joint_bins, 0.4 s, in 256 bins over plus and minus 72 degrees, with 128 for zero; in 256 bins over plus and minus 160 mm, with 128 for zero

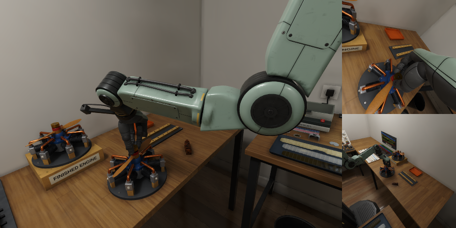R joints -19 10 88 -32 -88 74, 583 66 134, -3 6 -100, 54 -84 -7, 20, tips 19 35 148, 31 73 150, 8 76 149, -13 51 67. Torso joints 822. Base. Camera 109 380 475, 62 -69 -38, -76 -65 -5

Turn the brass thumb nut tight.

127 146 102 131 100 189 12 129 128 128 128 128 128 128 128 128 128 129 128 128 128 128 128
